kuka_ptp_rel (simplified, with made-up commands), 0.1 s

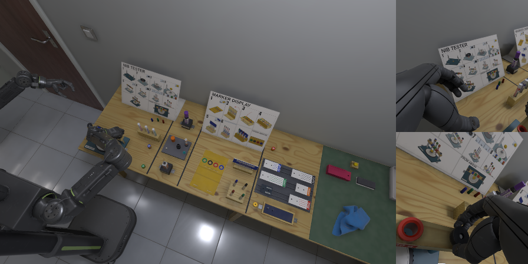R joints 96 27 -117 103 52 -76 114, 548 -107 120, 0 0 -100, 90 -44 0, 21, tips 6 24 103, 20 54 105, 6 59 105, -8 34 48, -18 35 43. L joints 85 49 -70 83 106 -58 28, 611 157 350, -17 -62 -76, -97 26 0, 41, tips 13 -13 105, 20 -66 106, 5 -66 105, -9 -34 55, -18 -32 50. Torso joints 749. Base. Camera 165 -775 1382, 41 16 -90, 36 -93 0

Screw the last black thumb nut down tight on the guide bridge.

R: PTP_REL {A1 -0.52, A2 0.02, A3 0.63, A4 -0.15, A5 -0.24, A6 -0.40, A7 -0.33}
R: GRIP(5.5)
R: SET_thumb({thumb_x 2.1, thumb_y 0.6, thumb_z 0.5})
R: SET_middle({middle_x -0.1, middle_y -1.1, middle_z -0.5})
R: SET_ring({ring_x -1.0, ring_y 0.9, ring_z -0.7})
L: PTP_REL {A1 -0.10, A2 0.06, A3 0.04, A4 -0.12, A5 0.13, A6 0.00, A7 -0.22}
